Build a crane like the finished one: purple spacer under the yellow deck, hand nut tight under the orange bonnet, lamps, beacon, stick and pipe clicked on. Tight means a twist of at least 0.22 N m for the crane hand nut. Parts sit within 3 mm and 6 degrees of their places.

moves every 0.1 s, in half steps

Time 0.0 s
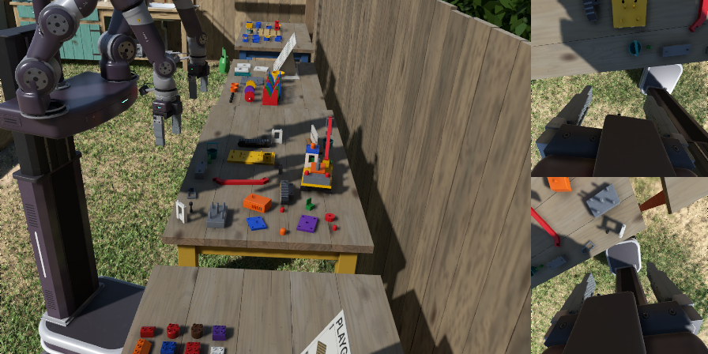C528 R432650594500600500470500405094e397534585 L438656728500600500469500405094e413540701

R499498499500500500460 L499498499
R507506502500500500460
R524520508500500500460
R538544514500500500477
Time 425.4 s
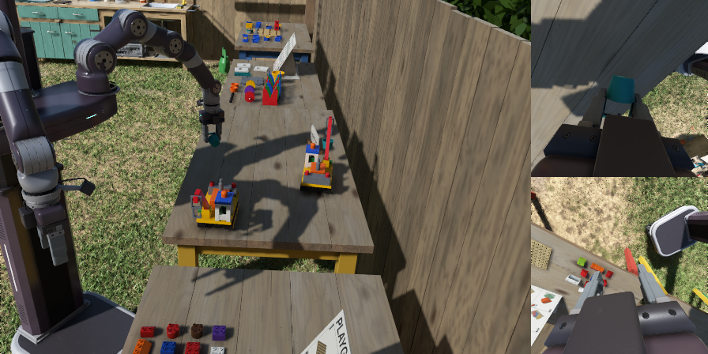C528 R397660454500600500435500576063e366553491 L454699708500600500412500453047e419592674

Re503500500 L499496499e484524483
Re501502499 L500480497502492496500e484498483
Re499502499 L506458495506482492500e488466481
L513434488509472486500
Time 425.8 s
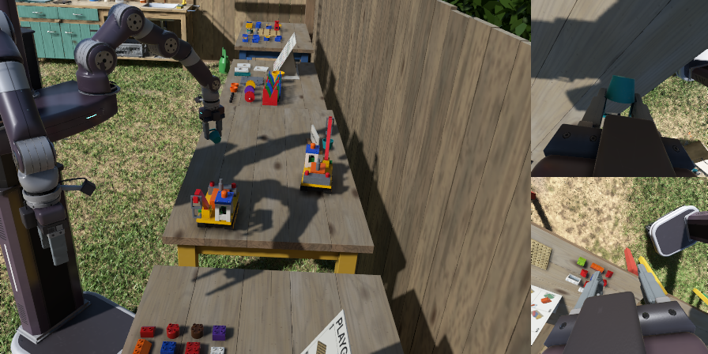C528 R397660454500600500435500576063e366553491 L455693708504600504417506445047e416591670

L523418478510464482500
L534414466511460479500
L544420453509458475500
L550428442505458468500
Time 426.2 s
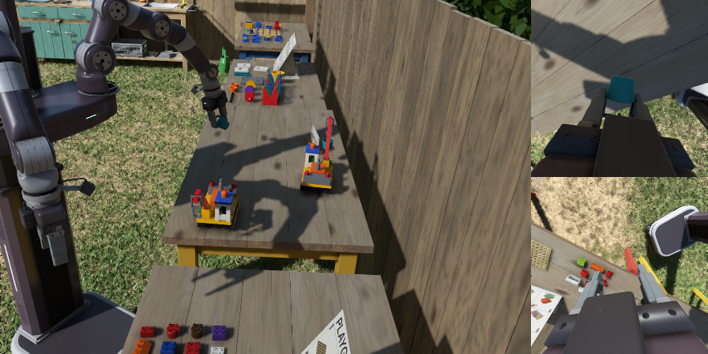C528 R397660454500600500435500576063e366553491 L464675699520597516441525423047e413575659

L553438434501460466500
L553446425498462463500
L551454417493464460500
L546462409487466457500
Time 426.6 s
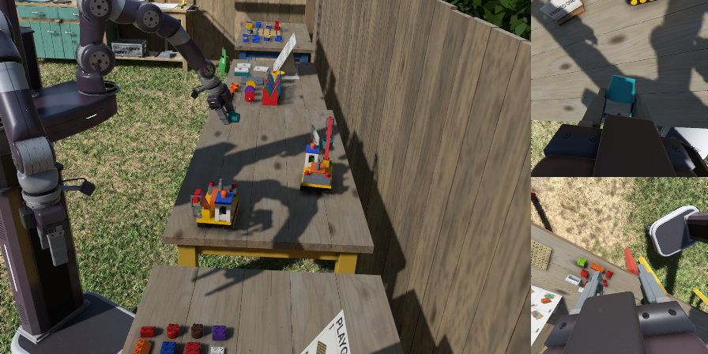C528 R397660454500600500435500576063e366553491 L476665682541588523474535410047e409566647

L542470408484468457500
Re499500501 L532478420484474463500e502476468
Re497506503 L522486430484482471500e516472479
L520490434481488474500e513482482
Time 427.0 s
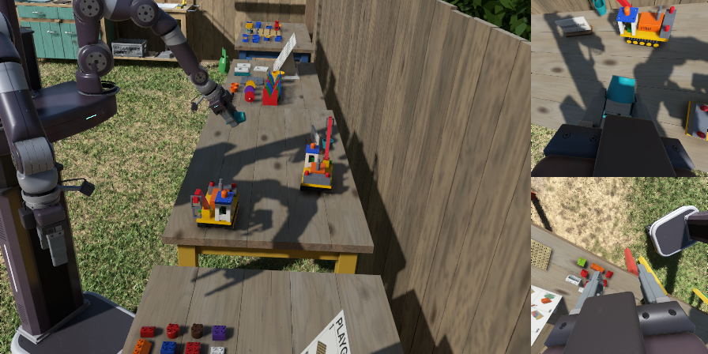C528 R397660454500600500435500576063e366553492 L482661666558578522499527404047e409560639

L517492437481488474500e505496479
Re500500500 L515490420474484467500e509496475
Re499502501 L509494401466482461500e515500469
L505496391456482459500e515510466
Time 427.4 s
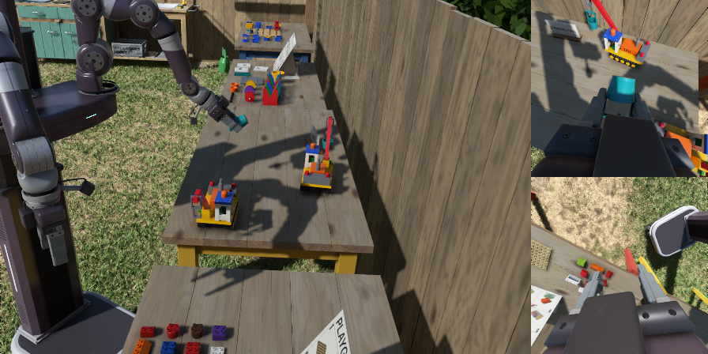C528 R397660454500600500435500576063e366553492 L485659647574565515517504402047e410560633

Re500500500 L500500390452486460500e524520467
L490504391449492463500e528530465
L485508393444494464500e528540463
L479510396443496469500e530546458
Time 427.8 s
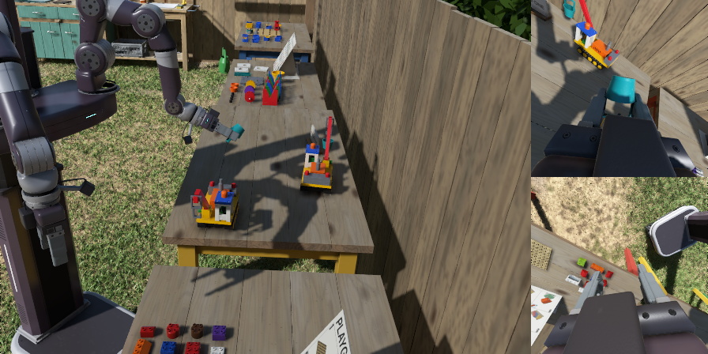C528 R397660454500600500435500576063e366553492 L483660623589546500521461410047e415565625

L472512397441496476500e528550451
L466516403437496483500e527548444
Re501502499 L463518408435494490500e509548439
L460522411435492498500e502542432
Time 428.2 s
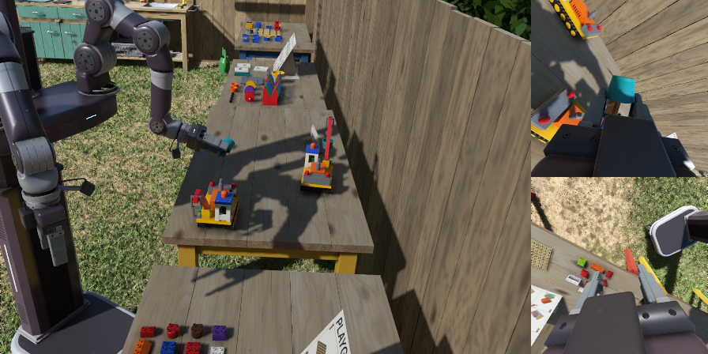C528 R397660454500600500435500576063e365553492 L476664602594533487519422440047e420575613

L454524414435492504500e498536428
Re501504499 L450524415436494508500e479536429
L449526416436494511500
Re503500497 L446526419435494512500e465536428
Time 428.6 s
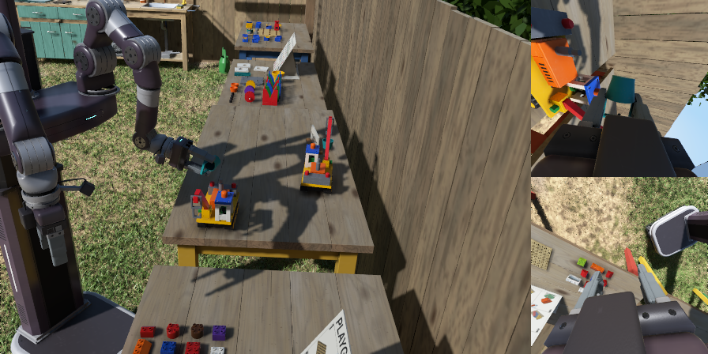C528 R397660454500600500435500576063e365553492 L465670583593530477527405486047e415583597

Re503498497 L444528421436494514500e463538425
L444530421437494515500
L441532420437494518500
L441532423437492521500
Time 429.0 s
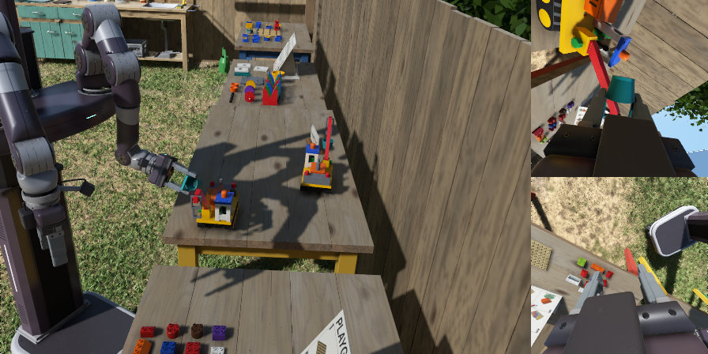C528 R397660454500600500435500576063e366553492 L453677565591528468538413533047e405592582

L444530429439490522500
L448530433440488524500
L457530436443484524500
L468528442443478524500
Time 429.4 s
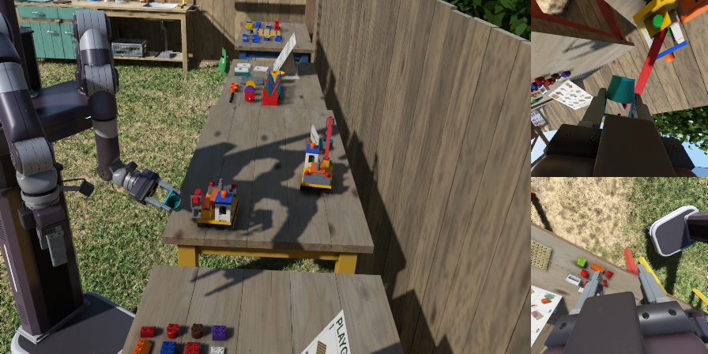C528 R396660454500600500435500576063e366553492 L443684550590528466543444571047e391599573

L479526451444472522500
L497522465449466518500
L512516475451462516500
L530510485457460510500
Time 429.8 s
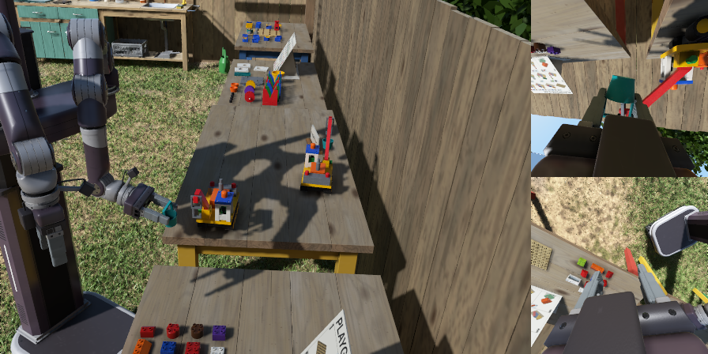C528 R396660454500600500435500576063e366553492 L443689542594528480525482595047e385605569

L543506493466460507500
L544504497477470505500
L537500498489486502500
L521498502496496501500
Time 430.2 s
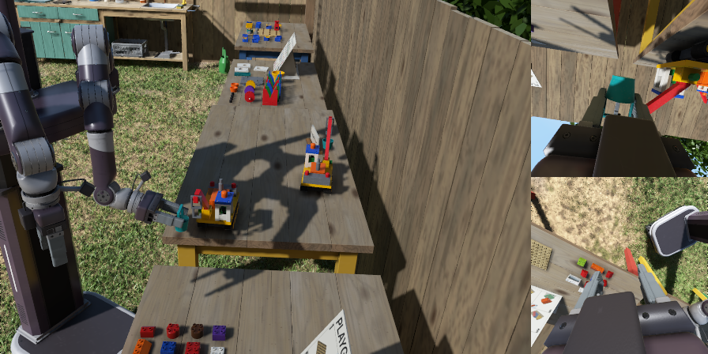C528 R397660453500600500435500576063e366553492 L452690541595529494508497600047e389608567

hold
hold
hold
hold
hold
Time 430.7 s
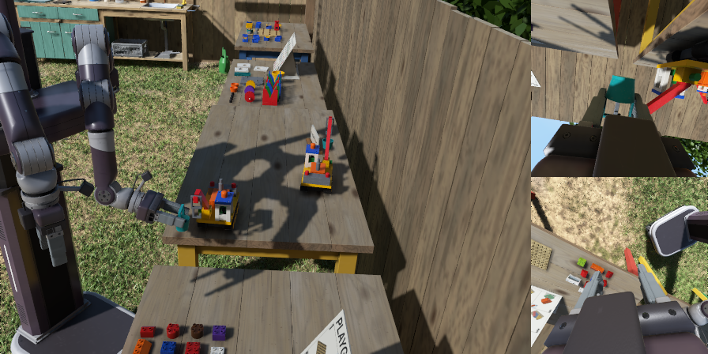C528 R396660454500600500435500576063e366553492 L452690541595529494508497600047e390608567

hold
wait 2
L500498506
hold
hold
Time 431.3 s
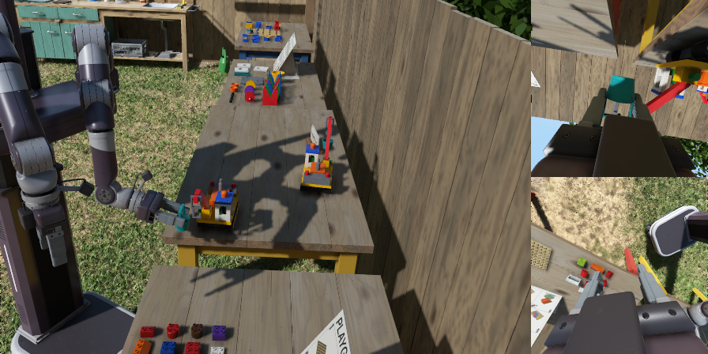C528 R397660454500600500435500576063e366553492 L453690541595529493508497600047e390608567

hold
L506516503
L513534502
L517542503
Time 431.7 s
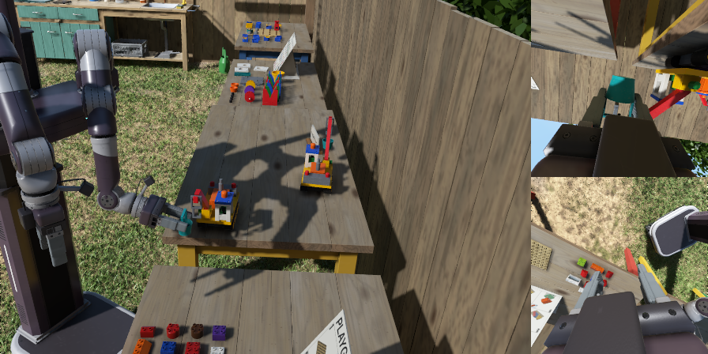C528 R396660454500600500435500576063e366553492 L455695541595529494507497600047e391612567

L520538503499502501500
L528524501
L535510500
L538500500
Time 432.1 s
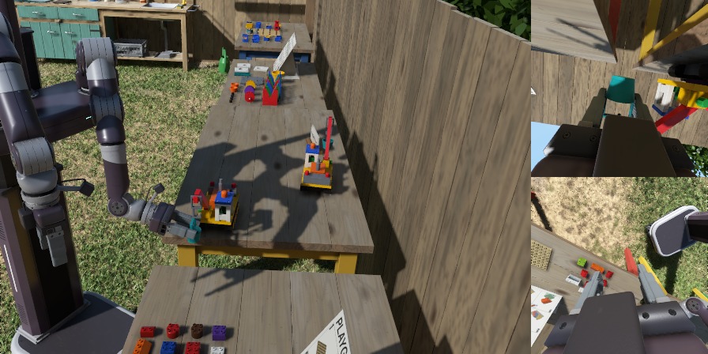C528 R397660454500600500435500576063e366553492 L462699541595530493508498600047e395618569

L538498500
L537498501
L533498500
L520498501
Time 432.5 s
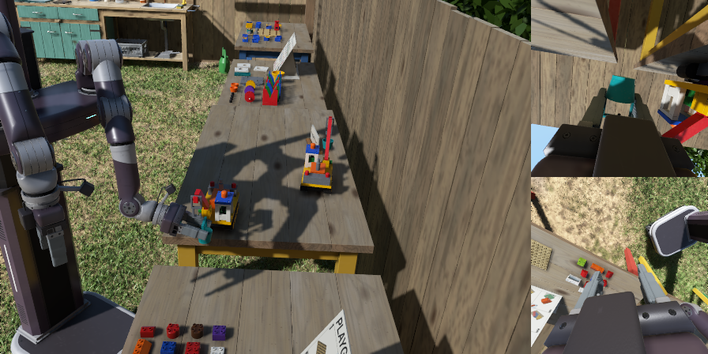C528 R397660454500600500435500576063e366553492 L469700541595530493508498600047e400620570

L504496502
L499486501
L498476504
L498470504
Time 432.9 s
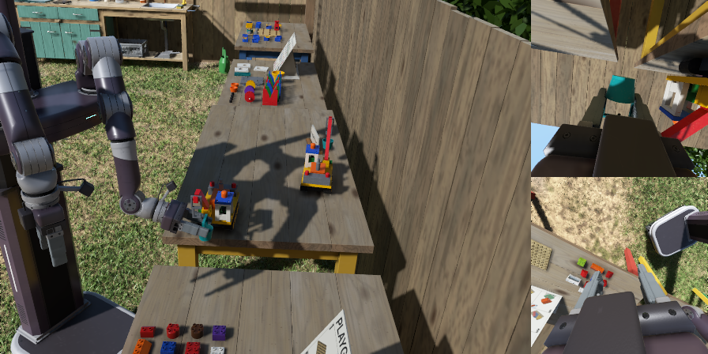C528 R396660454500600500435500576063e366553492 L469696541595530493508498600047e400617570

L500470503
L500472503
L500476503
L500484503
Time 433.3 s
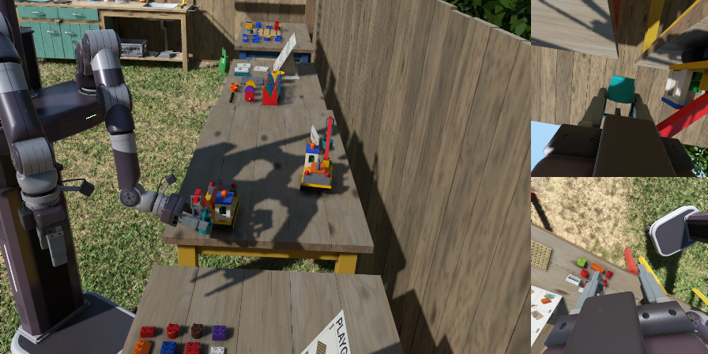C528 R397660454500600500435500576063e366553492 L469691541595530493508498600047e400611570

hold
hold
hold
L487498504
L476498504500502500500
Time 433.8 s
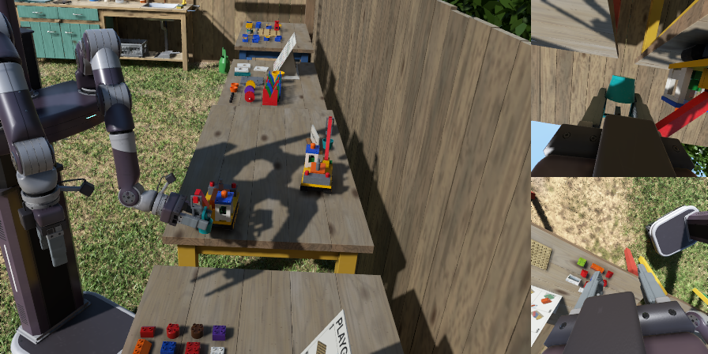C528 R397660454500600500435500576063e366553492 L469691541595530493508498600047e400611570

L473498503
L476498504
L484498504
L494500503
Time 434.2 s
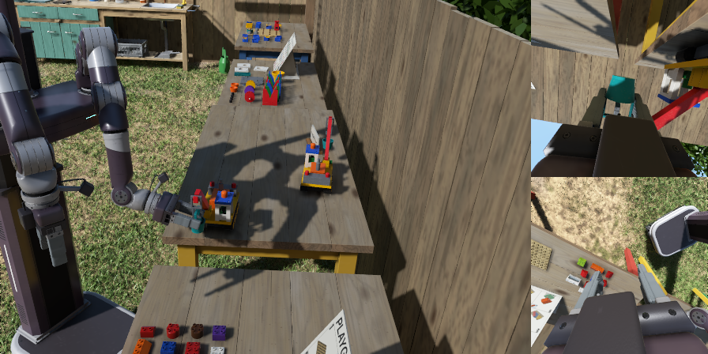C528 R396660454500600500435500576063e366553492 L464691541595530492509497600047e397610569

L500504503
L500508503
L500510503
L500510503
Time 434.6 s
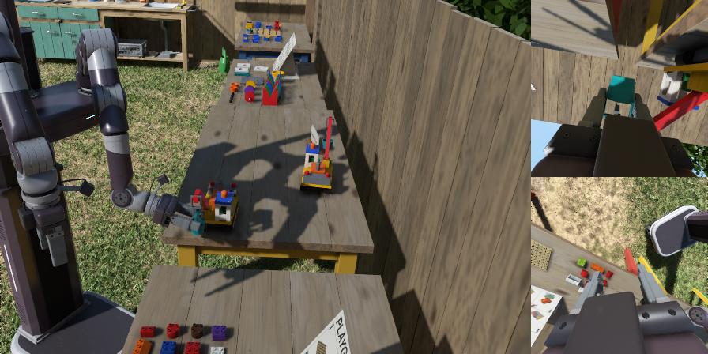C528 R397660454500600500435500576063e366553492 L464693541595530492509497600047e397612569

L500508503
L499506501
hold
hold
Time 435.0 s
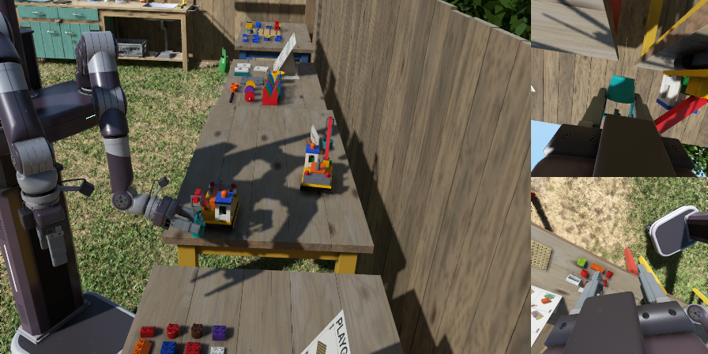C528 R397660454500600500435500576063e366553492 L464694541595530492509497600047e397613569

hold
L498498504500502500511
hold
hold
hold
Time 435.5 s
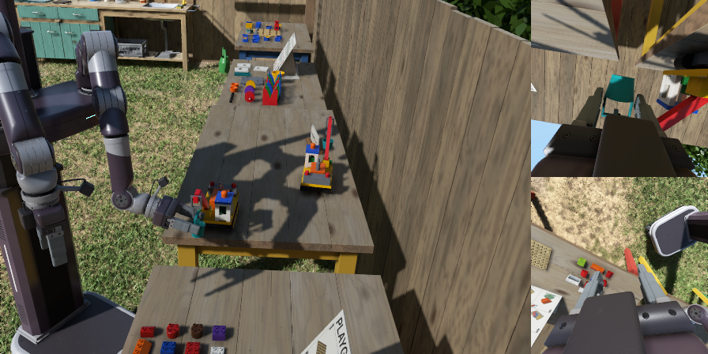C528 R397660454500600500435500576063e366553492 L464694541595530491510497599058e397613570

L491496503
L479492504
L464488506
L452484507
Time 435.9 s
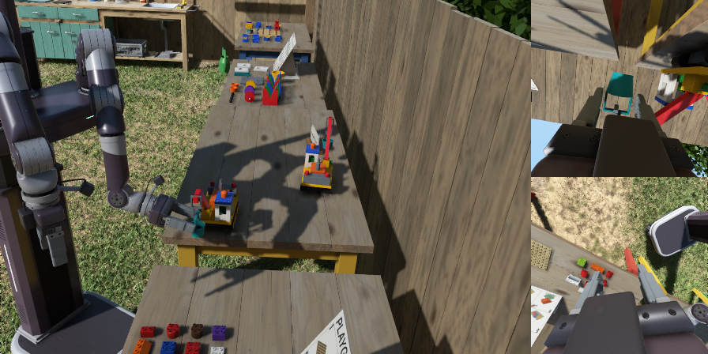C528 R397660454500600500435500576063e366553492 L459693541595530491510497599058e394611569

L442480508499498499536
L439478508
L443482507
L453484506
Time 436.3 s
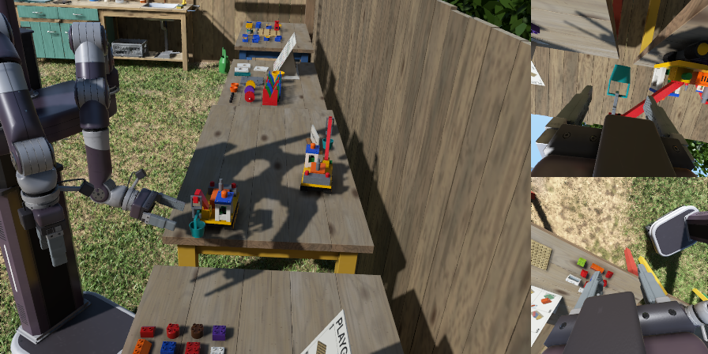C528 R396660454500600500435500576063e366553492 L446689543595529492509498600094e386606567

L469490505500500500500
hold
L498498504
hold
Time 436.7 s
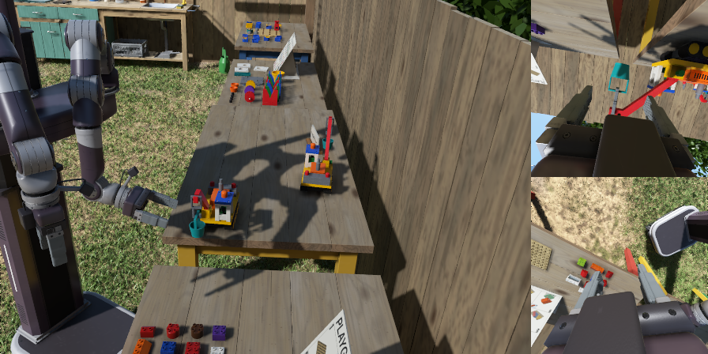C528 R397660454500600500435500576063e366553492 L442688543595529492509498600094e383605567

hold
hold
hold
hold
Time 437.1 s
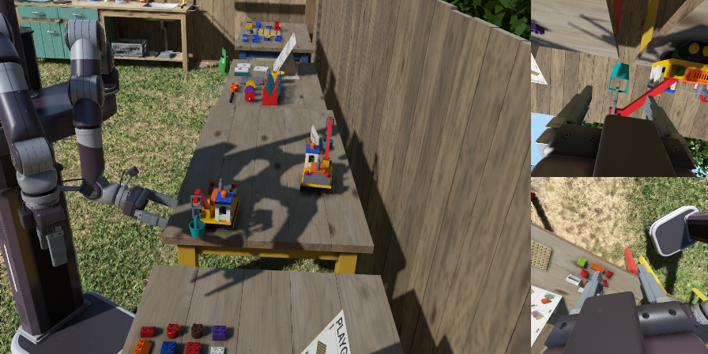C528 R396660454500600500435500576063e366553492 L442688543595529492509498600094e383605567

hold
hold
hold
hold
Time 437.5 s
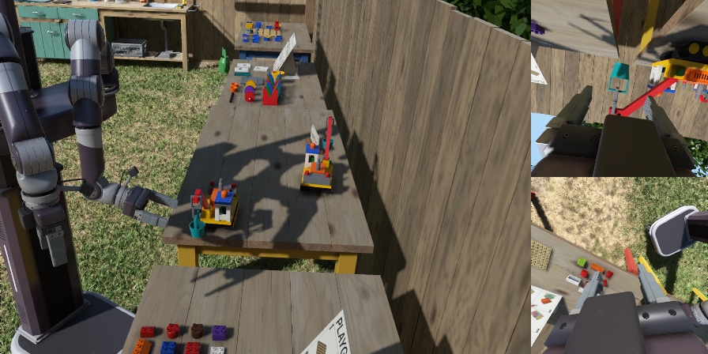C528 R397660454500600500435500576063e366553492 L442688543595529492509498600094e383605567

done
